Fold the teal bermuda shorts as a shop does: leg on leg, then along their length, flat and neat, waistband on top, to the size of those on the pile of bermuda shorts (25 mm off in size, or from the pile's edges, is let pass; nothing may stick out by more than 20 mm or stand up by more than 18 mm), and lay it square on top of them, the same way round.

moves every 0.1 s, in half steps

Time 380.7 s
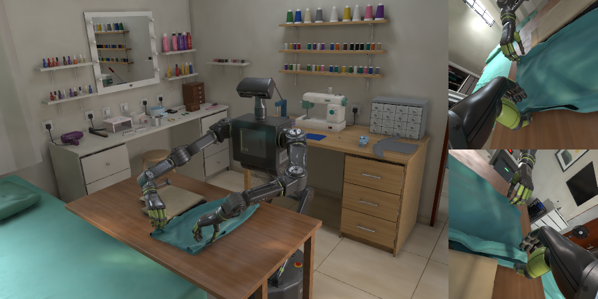C520 R421707588501596472554476419034t515522625i521571625m504571626r488571622l473574609e436665687 L472709559483598495594514468034t515477624i521429626m504428625r487429622l473426610e568658586

hold
hold
L502496502
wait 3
R504494502502502500500t500494500i500507500m500507500r500507500l500507500 L502494500500498500500t500507501i500494500m500494500r500493500l500493500
R504488502502504500500 L502488500
R502480502502506500500i500505500 L502480502500494498500
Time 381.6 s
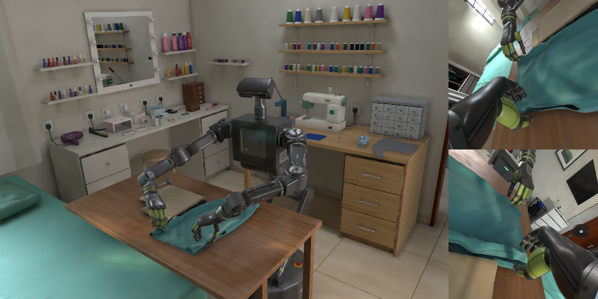C520 R422707588501596473553477418040t515520625i521575626m504574626r488575622l473577609e435665688 L473708559484599495594514468040t514480625i521426626m504426625r487425622l473423610e569657586

R502476504504508500500 L502474504502492496500
R502472504506512501500 L500470502502488496500
R504468502508516499500 L500468502502486496500
R504470500508518499500 L500470502502482496500
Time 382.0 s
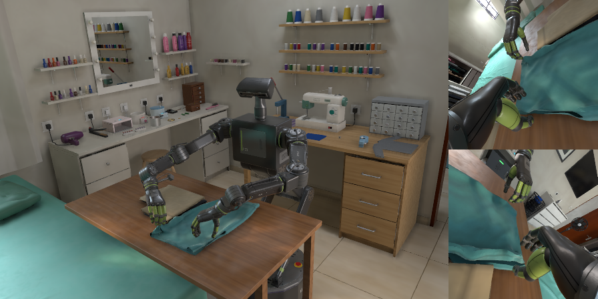C520 R422701588499597477545480413046t515516625i521577626m504578626r488578622l473580609e434663689 L472702559487599495596512476046t514484625i521423626m504423625r487422622l473420610e570653585

R502476502506522499500e489480507 L502476502502478496500
R502480502505528494500 L500478500504474498500
R502480500505532492500 L498480500506468499500
R500484500505534492500 L496484498506466499500
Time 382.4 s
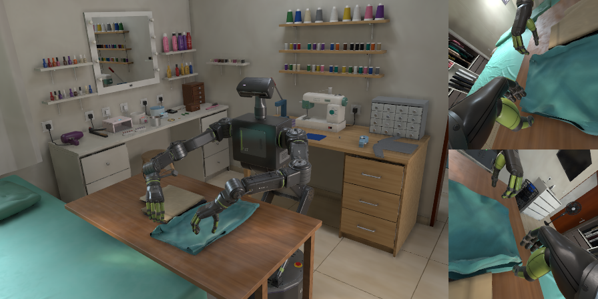C520 R422697588498598483527484405046t515516625i521577626m504578626r488578622l473580609e431659692 L472698559489599496599511496046t514484625i521423626m504422625r487422622l473420610e572649585

R500484498503534494500 L494486495506466499500e502474500
R500486500503534494500 L493486493506466499500
R500488498503534492500 L493486491506464501500
R500492498505536492500 L491488491506464501500
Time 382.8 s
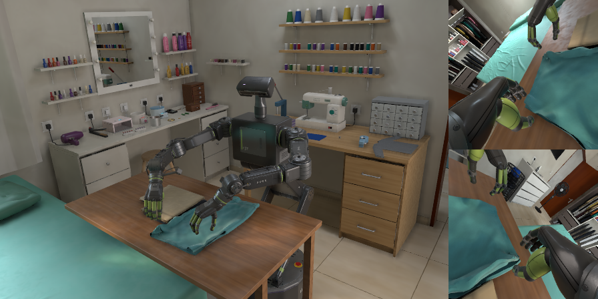C520 R421695588498599486501486401046t515516625i521577626m504578626r488578622l473580609e430657693 L471695557490600498597510522046t514484625i521423626m504422625r487422622l473420610e572644584

R502488496505534492500 L491488489506466499500
R502488496505534492500 L489488489506466499500
R500492498505534492500 L489492487506466499500
R500492498503534492500 L487492487504466498500
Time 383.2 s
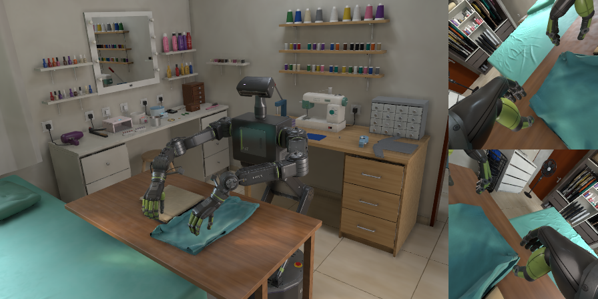C520 R421693587501599490475490404046t515516625i521577626m504578626r488578622l473580609e431654691 L468693554491600500589508546047t514484625i521423626m504422625r487422622l473420610e568641585

R498494496503532494500 L487494487504468498500e471486509
R500496496505526494500e508488481 L489496489504474500500e473486505
R500498498505520494500 L493496489504478500500e477498506
R500488498500514498500 L493492493502484500500e481494506
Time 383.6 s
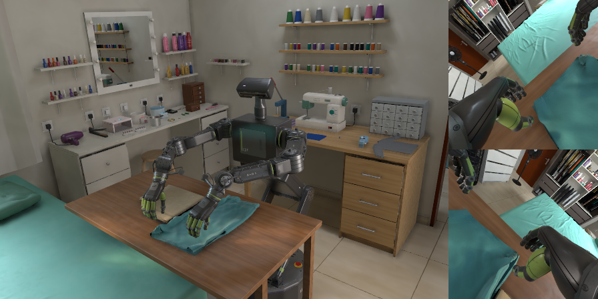C520 R421692586503600492456494410046t515516625i521577626m504578626r488578622l473580609e432652688 L466692551491600502577506563047t514484625i521423626m504422625r487422622l473419610e563638586

R502502500502510498500 L498502498502490498500e487502505
L498498500500496500500
hold
L502498502
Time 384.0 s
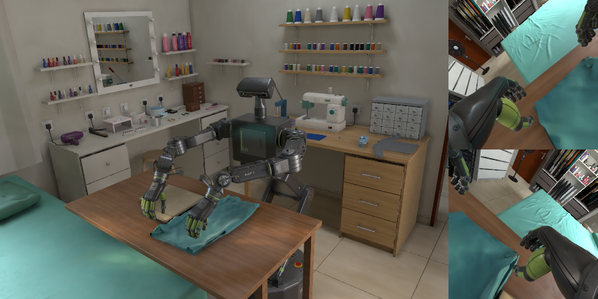C520 R421693585504600493452495412046t515516625i521577626m504578626r488578622l473580609e432652687 L465693550492600502574505567047t514484625i521423626m504422625r487422622l473419610e562638586

hold
Rt500498500i500501500m500501500r500501500l500501500 Lt501501500i500499500m500499500r500499500l500499500
R502500500 L500500502
R504502496500500498500t500499500 L498502502502502500500i500499500
R507504489502498498500 L494506501502504498500
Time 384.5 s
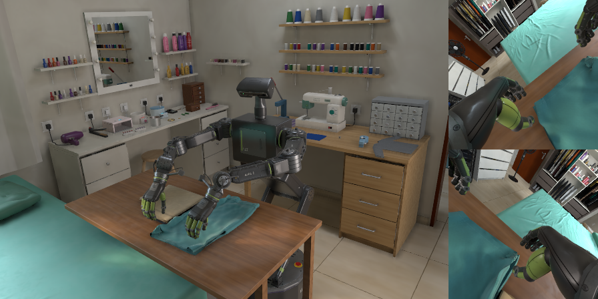C520 R421693585504600493452496412048t515515625i521578626m504579626r488579622l473581609e433652687 L465693550492600502575505566048t515485625i521422626m504422625r487421622l473419610e562639587

R508504483502496496500 L492508499504504498500
R510508479502494496500 L490512499504504496500
R510512477504494496500 L488516499506506497500
R513516475505494494500 L486520501506508497500
